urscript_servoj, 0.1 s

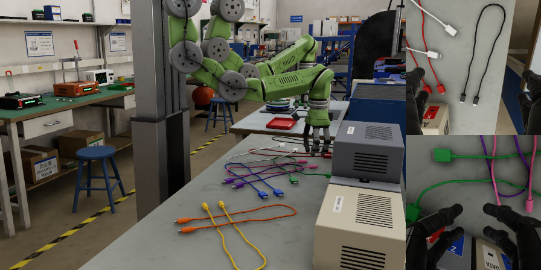R joints -32 2 43 55 43 -124 -46, 467 48 95, 0 0 -100, -52 85 0, 26, tips 19 -21 147, 18 21 147, -18 22 147, -18 -21 147. L joints 41 -19 59 78 76 -165 -56, 359 439 191, 0 0 -100, 0 100 0, 126, tips 18 74 147, 18 -74 147, -18 -74 147, -18 74 147. Torso joints 808. Base. Camera 622 -1275 487, -39 88 -25, 92 40 -2
servoj([-0.5640, 0.0353, 0.7418, 0.9595, 0.7518, -2.1575, -0.8053]) # right
rq_move(202) # right
set_thumb([0.019, -0.021, 0.147]) # right
set_index([0.018, 0.021, 0.147]) # right
set_middle([-0.018, 0.022, 0.147]) # right
set_ring([-0.018, -0.021, 0.147]) # right
servoj([0.7172, -0.3309, 1.0322, 1.3646, 1.3212, -2.8810, -0.9721]) # left
rq_move(0) # left
set_thumb([0.018, 0.074, 0.147]) # left
set_index([0.018, -0.074, 0.147]) # left
set_middle([-0.018, -0.074, 0.147]) # left
set_ring([-0.018, 0.074, 0.147]) # left
set_torso([0.808])
set_base([0.000, 0.000, 0.0000])

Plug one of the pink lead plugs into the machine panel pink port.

servoj([-0.6256, 0.0806, 0.6978, 0.9393, 0.7359, -2.1314, -0.9253]) # right
set_thumb([0.019, -0.022, 0.147]) # right
set_middle([-0.018, 0.021, 0.146]) # right
set_ring([-0.018, -0.022, 0.146]) # right
servoj([0.7173, -0.3298, 1.0314, 1.3638, 1.3214, -2.8807, -0.9724]) # left
